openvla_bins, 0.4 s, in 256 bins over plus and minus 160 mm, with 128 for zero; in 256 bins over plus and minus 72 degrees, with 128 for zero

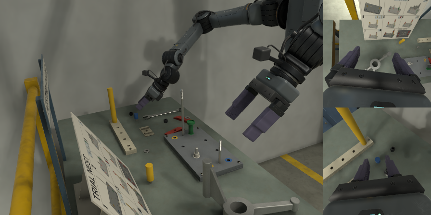R -102 -14 1293, -67 63 39, 15 -41 90, 46. L 176 33 595, -62 75 23, -13 -39 91, 94. Camera 587, -6 -91 -40

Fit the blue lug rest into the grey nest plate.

124 132 130 128 128 128 124 128 128 128 128 128 128 255
